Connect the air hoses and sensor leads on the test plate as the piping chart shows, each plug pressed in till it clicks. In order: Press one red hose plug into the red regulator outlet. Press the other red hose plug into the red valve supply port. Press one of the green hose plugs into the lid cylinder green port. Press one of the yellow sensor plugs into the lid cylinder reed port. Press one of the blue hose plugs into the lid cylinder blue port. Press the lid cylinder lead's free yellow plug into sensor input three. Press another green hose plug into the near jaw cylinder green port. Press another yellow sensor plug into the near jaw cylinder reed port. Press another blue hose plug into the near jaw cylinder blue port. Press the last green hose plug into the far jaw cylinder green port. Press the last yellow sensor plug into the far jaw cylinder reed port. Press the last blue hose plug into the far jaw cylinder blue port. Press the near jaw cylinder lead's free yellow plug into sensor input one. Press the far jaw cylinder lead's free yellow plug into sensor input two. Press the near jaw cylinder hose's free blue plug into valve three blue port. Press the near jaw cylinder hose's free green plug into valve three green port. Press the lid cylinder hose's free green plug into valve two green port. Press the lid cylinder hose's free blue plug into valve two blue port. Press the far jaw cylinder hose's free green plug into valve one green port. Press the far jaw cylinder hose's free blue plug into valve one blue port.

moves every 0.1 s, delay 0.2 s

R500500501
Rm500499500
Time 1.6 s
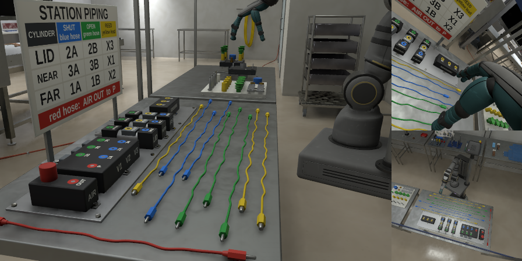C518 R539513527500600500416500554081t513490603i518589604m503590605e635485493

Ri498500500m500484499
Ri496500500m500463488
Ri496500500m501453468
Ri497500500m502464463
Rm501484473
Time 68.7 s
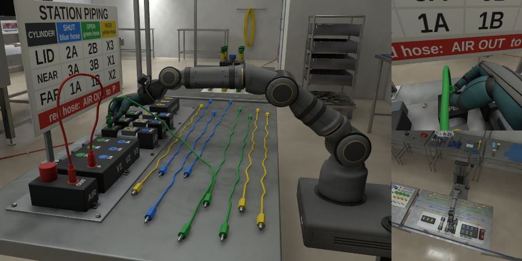C518 R437571492450570448427498568001t517530604i513550605m505538553e559545489

R501498502t500508497i502492497
R502496504t500499500i500501500
R504492506t500499500i500501500
R509481511t500499500i500501500
R514471515t500499500i500502500
R518459520501499499500t499495500i499504500m500500501
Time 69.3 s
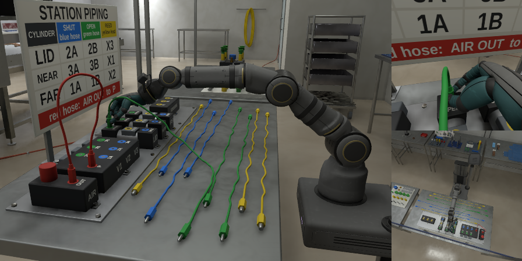C518 R437570493450570448427498568005t517528604i513552605m505538553e559545490

R522454523503499498500t498495500m500501503
R530461529508497495500t497496500m500500504
R539474535513496493500t497498500i500501500m500499506
R544489539517494491500m500499504
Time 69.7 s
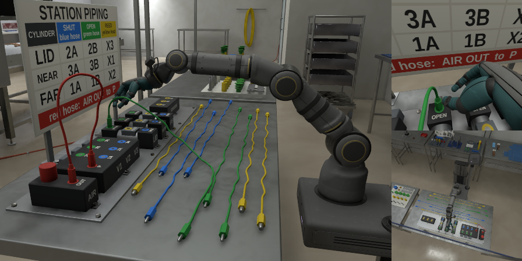C518 R443558499451571449426498567010t516524604i513555605m505538554e562541492

R546498539519494490500m500500503
R545503538519493489500t499500500m500500502
R545504538519493488500
R545504538519493488500m500500502
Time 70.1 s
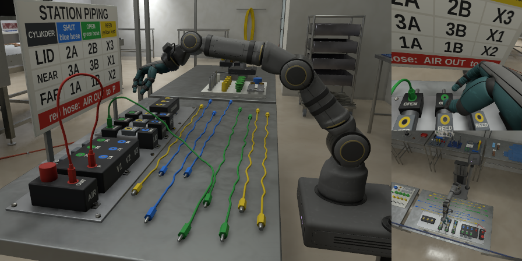C518 R457552512461583460422493562012t513523604i513556605m506537559e571534495

R545504539519494489500
R543504539520494489500
R541505540519494489500m500499501
R539505541519493488500
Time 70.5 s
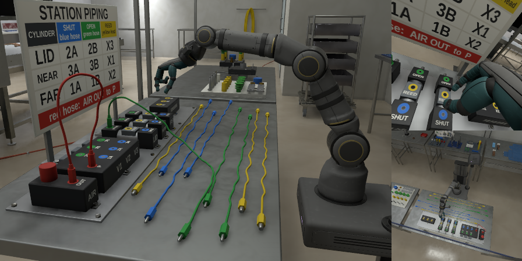C518 R472553524473593476417490555012t513523604i513556605m506537561e580528495

R537506542519493489500
R533506543520493489500
R530507545520494489500
R526507547519494489500
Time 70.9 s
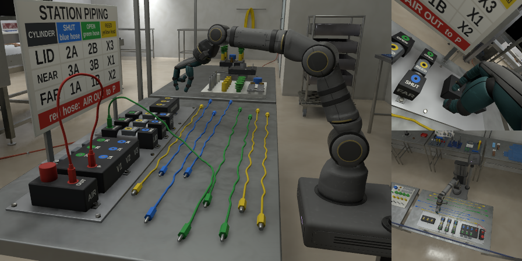C518 R488556541488599500411490544011t513523604i513556605m506536562e586526496

R523508548519494489500
R518509550519494489500
R514509552519494489500
R509510555519494489500
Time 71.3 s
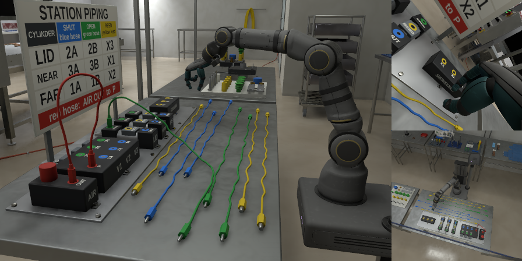C518 R497558555499598520407491536011t513523604i513556605m506536562e588525497

R505511557519494489500
R502512558520493490500
R502513558519493490500
R502519553518494491500
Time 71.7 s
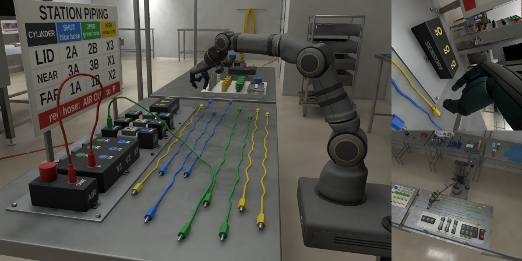C518 R503561575509590542404497527011t513523604i513556605m506536562e584528502

R502527544515495492500
R501531529510497495500
R500530514
R500520505502500500500
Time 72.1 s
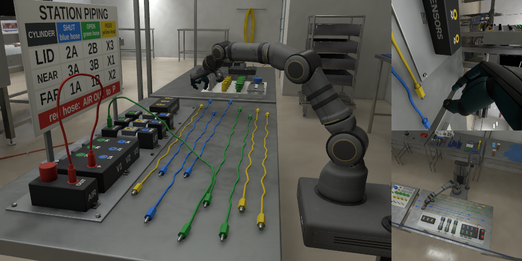C518 R503566595515577562402503520011t513523604i513556605m506536562e578534509

hold
R500502500501500500500
hold
hold
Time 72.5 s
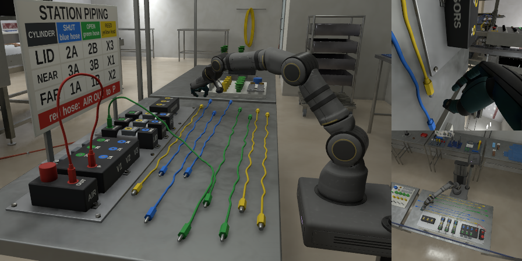C518 R504575601516572567402505518011t513523604i513556605m506536562e576535511

R499510497500501500500t500501500i500499500
R499520494t500506499i501494499
R499528494500502500500t500501500i500499500
R500526498
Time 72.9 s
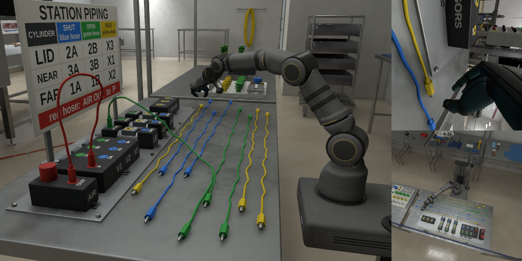C518 R504576601516572568402505518011t513523604i513556605m506536562e576535510

R500522501
R501516503
R500509502
hold
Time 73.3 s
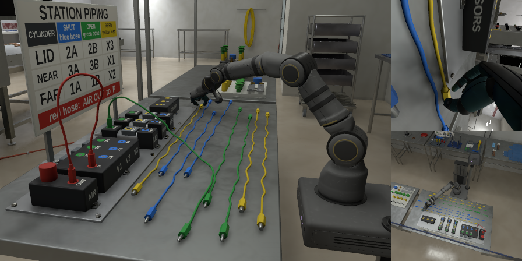C518 R503585599517572568402505520008t513524604i513554605m506536562e575535509

hold
Rt500502500i500498500
Rt500504500i501496500
R501503501
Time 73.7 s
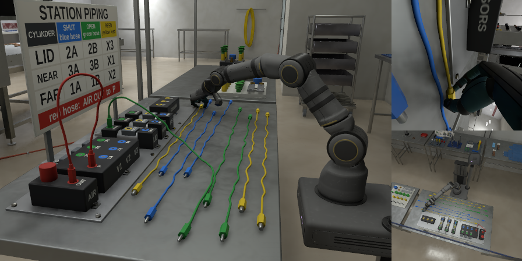C518 R503587600517571568402504520009t513524604i513554605m506536562e574536509

Rt500504500i501495500
Rt500500499i500498500
Rt501508498i502490497m500500499
Rt501516494i503482493m500500497
Rt502521492i504477490
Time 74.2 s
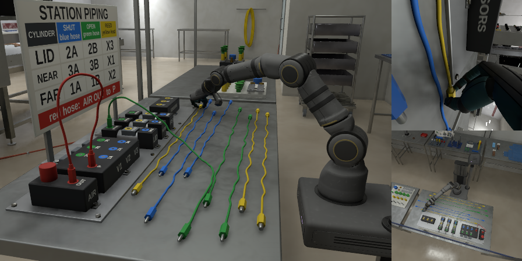C518 R503586600517571568402504520005t513527604i513553606m506536562e574536509

Ri504478490m500500497
Ri504477490m500500497
R501502500
R501492498t502519493m500500497
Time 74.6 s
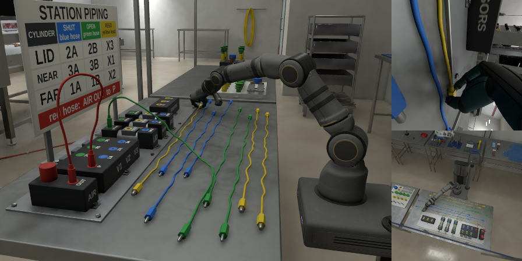C518 R503586600517571568402504520001t513530603i514551605m506536559e574536509

R502479495498500499500t502519492
R506466484494501502500
R511462472490502504500t502515495i501485494m500500498
R518467460485503506500t502509498i500491497m500500498
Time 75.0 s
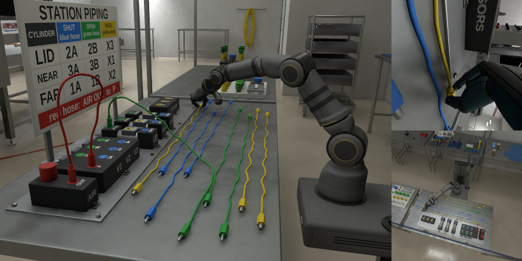C518 R504584599517572568402505520002t513529604i515550605m506536556e575535509

R522474452481503507500t502511497i501489496
R525480447478504508500t501515495i502487495m500501499
R525482446477504509500t501517494i503485494
R525483445477504509500t501519492i503482492m500501499
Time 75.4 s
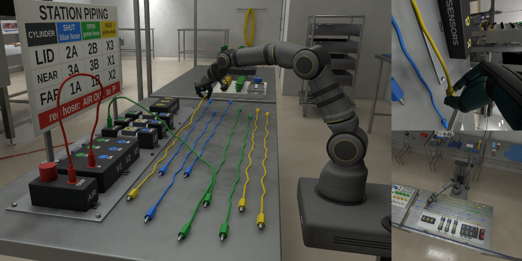C518 R508574589515580558402503521003t514528605i513550605m506537554e584528503

R524484445477504508500t502521491i504480491
R522484443478504508500t502522491
R518485441478504508500t501521491
R513486439478504508500
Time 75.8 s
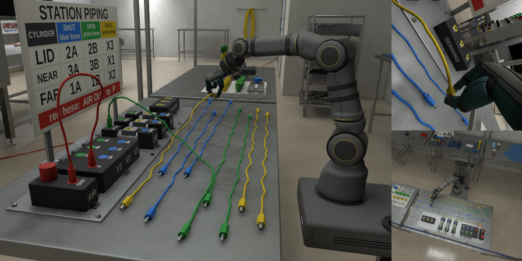C518 R518567567506595531404498526002t514529604i513549605m506538553e598522496

R508487438478504508500
R502489437479504507500
R497490436480504507500
R491492436481503507500e522502492
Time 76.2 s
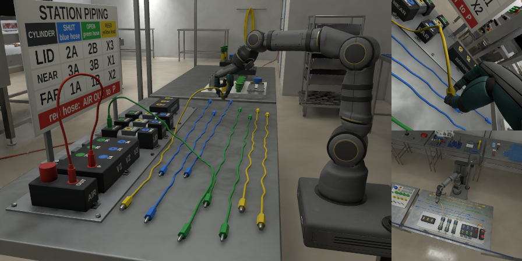C518 R523562545498600506405496532002t514529604i513549605m506538553e611521488

R486493436482503507500
R482494437484502506500
R480495438485502505500
R479496439485502505500
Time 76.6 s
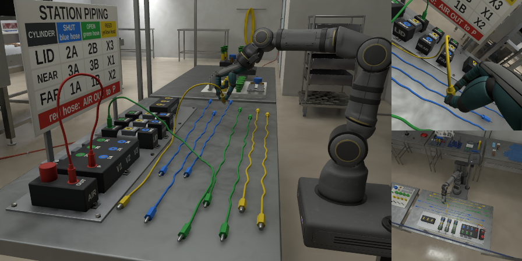C518 R521559525490599486407495537002t514529604i513549605m506538553e619521485

R477496439485503506500
R472496442485503506500
R466496446485503506500
R455497458485502506500
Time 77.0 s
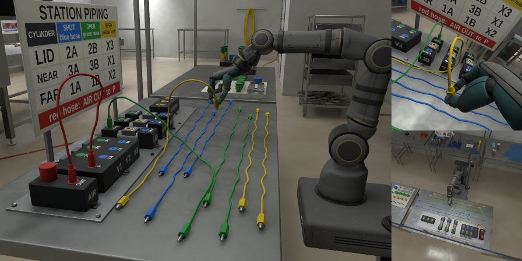C518 R514558502483594469408496540002t514529604i513549605m506538553e621522483

R446498469485502507500
R438499486486502506500
R435500499488502506500
R434500511490502505500
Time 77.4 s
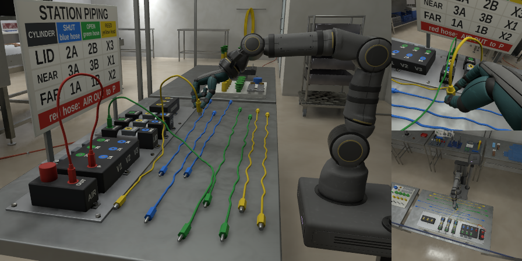C518 R502556483475585454410498544002t514529604i513549605m506538553e613521485

R434501516491502505500
R434502519491502504500
R437504519492502504500t499521491i504479490
R446511517494502504500
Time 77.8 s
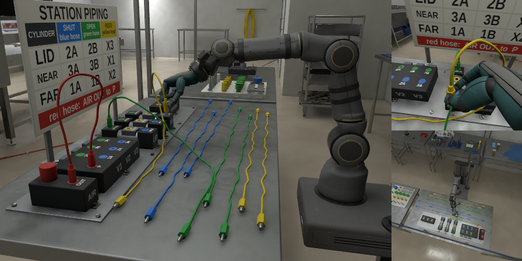C518 R479555482470576443411499546002t514529604i513549605m506538553e593523490

R457518513496502503500
R469522510t502522491i504478490
R478521507
R488514505t502519493i503481492
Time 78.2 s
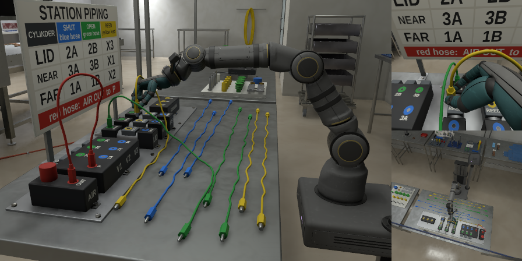C518 R456558487466569436412501548002t513529604i514549605m506538553e574532495

Rt500512496i502487496
Rt500510497i501490497
hold
hold
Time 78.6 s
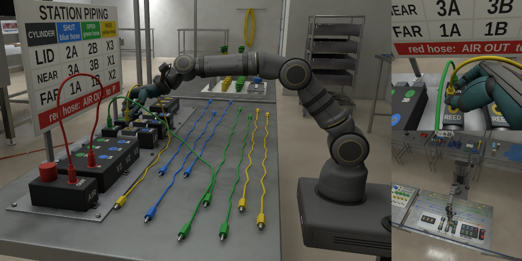C518 R451564489465568436412500548003t513529604i514550605m506538553e569536496

hold
R501503502
R503506504
R503508504
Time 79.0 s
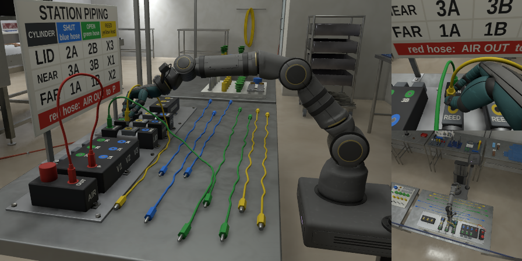C518 R451564489465568436412500548003t513528604i513550606m506538553e569536496

R502507503
R500507501
R500507501
hold
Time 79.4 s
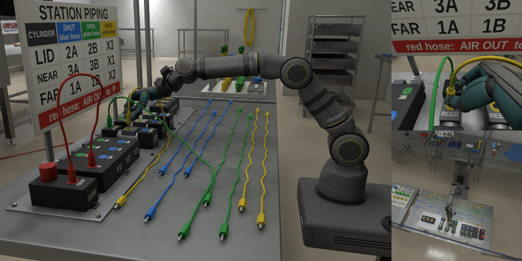C518 R451566490465568436412500548003t513528604i513550606m506538553e569536497

hold
Rt500513496i502487495
Rt501515495i503485494
Rt501517494i503483493
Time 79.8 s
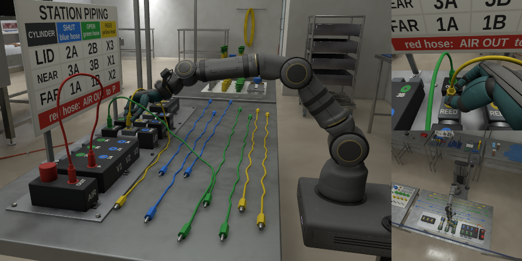C518 R451568490465568436412500548003t513528604i513550606m506538553e569536497

Rt501520492i503481492
Rt502522491i504479491
Rt502520492i502481492
R499502501t501517494i499484493
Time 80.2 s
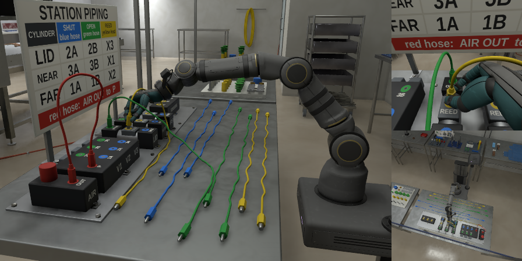C518 R451568490465568436412500548002t513529604i515549605m506538553e569536497

R499504501t502515495i502485494
R500504500t502517494i503483493
Rt502520492i504481492
Rt501522491i504480491
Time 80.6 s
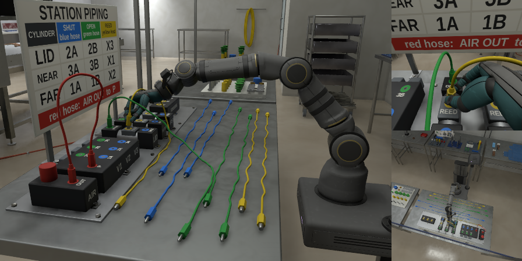C518 R451568490465568436412500548002t513529604i513549605m506538553e569536498

Rt501523490i504479490
hold
Rt502526488i505475487
Rt502529485i505472484
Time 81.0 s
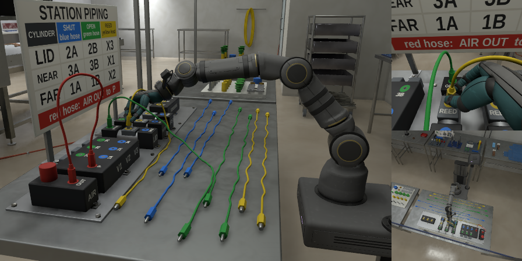C518 R451569490464568436413500548002t514529604i514549605m506538553e569536498

R499502499501500499500t503530485i506471484
R499502499502500498500
R499502498503500498500
R500502498503500498500
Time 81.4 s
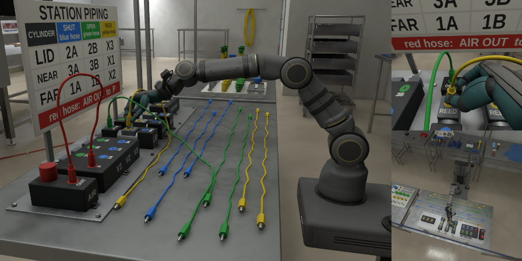C518 R451569490465569437413500549001t514529604i513549605m506538553e569536497

hold
R499502498502499498500
R499502499502499498500
R499502499503500498500
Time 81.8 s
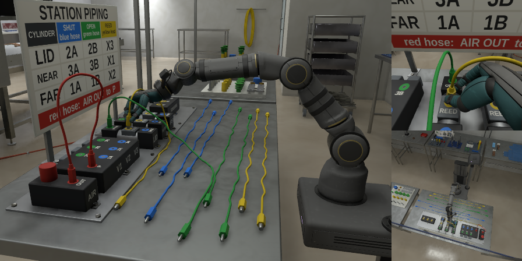C518 R451569490465571439413500549001t514529604i513549605m506538553e569536496

R500502499503500498500
R500502498
R499502499502500498500
R499502498502500498500
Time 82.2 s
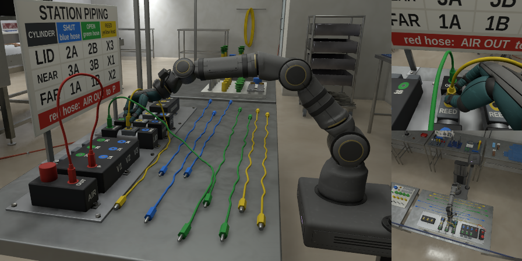C518 R451569490467574441412499548002t514529604i513549605m506538553e568536496

R499502498503500498500
hold
R500503499502500499500
R500505499502500499500
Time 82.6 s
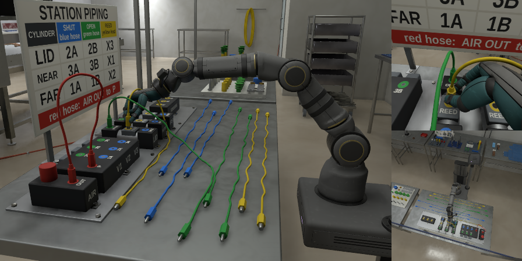C518 R451569489468576443412499548002t514529604i513549605m506538553e568537495

R500508499502500498500
R500512499
R500514498
R500514498t501530485
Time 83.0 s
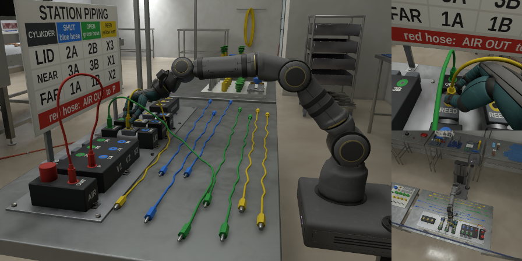C518 R451569489469577445413499548001t515529604i513549605m506538553e567537494

R500513497
R501512497
hold
hold
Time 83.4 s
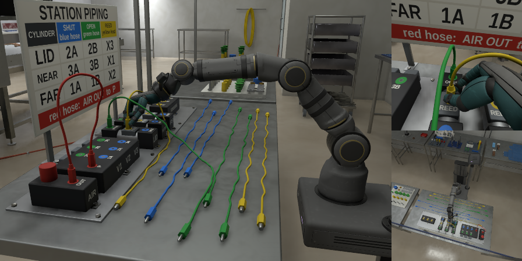C518 R451571489468577445413499549001t517530604i513549605m506538553e567537494

hold
R500504499
R500499500
R500497500
R500496500
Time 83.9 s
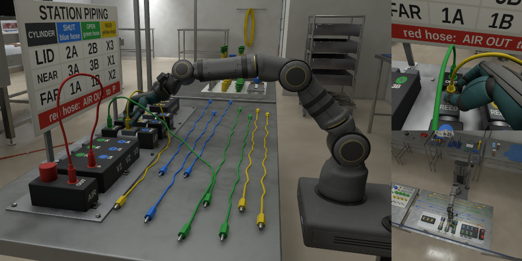C518 R451571489468578445413499549001t517530604i513550605m506538553e568536494

hold
Rt501529484
hold
hold
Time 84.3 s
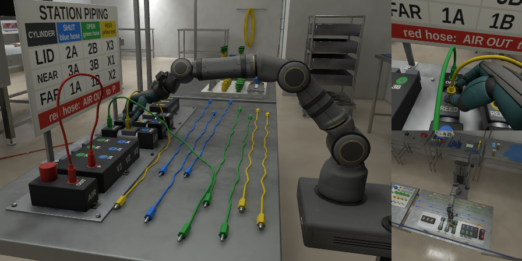C518 R451571489470578445413500548001t515530604i513550605m506538553e567537494

R500498501t501516494i503484494
R500499502t500500501i500499500
R501496504t500499500i500501500
R503490507t500499500i500501500
R506479511t500499499i500502499
